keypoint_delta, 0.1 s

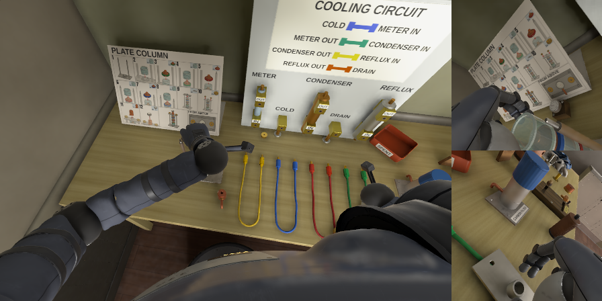R 506 711 177, 5 100 0, 100 -5 -4, 35, tips 15 22 124, 24 72 125, 6 72 125, -10 40 66, -21 39 59. L -88 558 346, -24 96 16, 24 22 -95, 49, tips 15 -14 124, 24 -77 125, 6 -78 125, -10 -42 56, -22 -41 51. Base. Head -15 60. Camera 753, 0 86 51, 100 0 0

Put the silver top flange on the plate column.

R500515501504499499496499500t500504499i500497499m500499500r499500500l501500500 L500507500497497514504503486t502478496i499510499m500511497r500500500l501501501 E500499
